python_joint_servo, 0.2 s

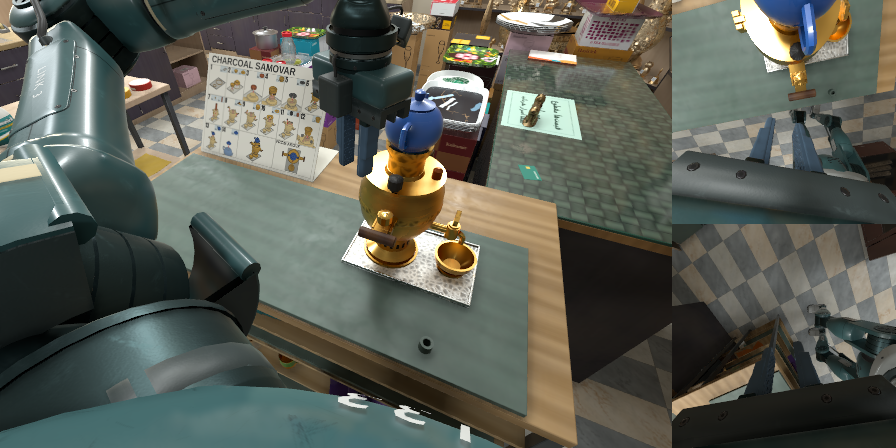R joints 135 71 -118 127 110 -94 137, 334 -289 285, 0 0 -100, -99 -10 0, 26. L joints 126 68 -102 121 112 -101 49, 352 286 322, 2 1 -100, -8 -100 -1, 24. Torso joints 482. Base. Head 45 44. Camera 87 58 543, 51 51 -70, 71 -71 0
right.servo_j([2.365, 1.233, -2.062, 2.209, 1.927, -1.645, 2.392])
right.gripper.move(0.026)
left.servo_j([2.204, 1.186, -1.785, 2.108, 1.948, -1.769, 0.856])
left.gripper.move(0.024)
torso.move(0.482)
base.move(0.000, 0.000, 0.000)
head.move(0.785, 0.769)

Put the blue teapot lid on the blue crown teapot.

right.servo_j([2.364, 1.233, -2.062, 2.209, 1.926, -1.645, 2.392])
left.servo_j([2.155, 1.235, -1.802, 2.193, 1.902, -1.722, 0.884])
